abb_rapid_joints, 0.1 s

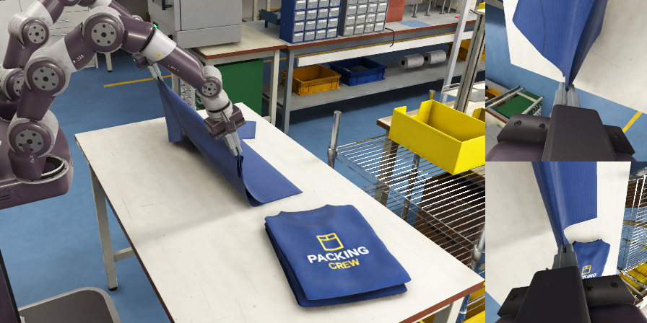R joints 16 22 21 84 12 33 -115, 554 -304 1011, 35 1 -94, 94 1 35, 4. L joints 18 26 12 90 12 31 -116, 552 320 1011, 36 0 -93, -93 -1 -36, 5. Torso joints 696. Base. Camera 4 -1338 1637, 42 76 -49, 88 -48 2
T_ROB_R: MoveAbsJ [16.0,22.0,21.3,84.3,11.5,33.1,-115.3], vmax, fine, tool0;
T_ROB_R: g_MoveTo 3.6;
T_ROB_L: MoveAbsJ [17.7,26.5,12.2,90.2,12.0,31.2,-116.2], vmax, fine, tool0;
T_ROB_L: g_MoveTo 4.7;
Set_torso [696.2];
Set_base [0.0,0.0,0.0];

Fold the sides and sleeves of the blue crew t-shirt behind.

T_ROB_R: MoveAbsJ [16.5,20.9,23.2,86.9,12.4,30.3,-116.9], vmax, fine, tool0;
T_ROB_R: g_MoveTo 0.8;
T_ROB_L: MoveAbsJ [18.1,25.3,14.1,93.1,12.7,28.1,-117.6], vmax, fine, tool0;
T_ROB_L: g_MoveTo 0.0;
Set_base [-0.1,-0.3,0.0];
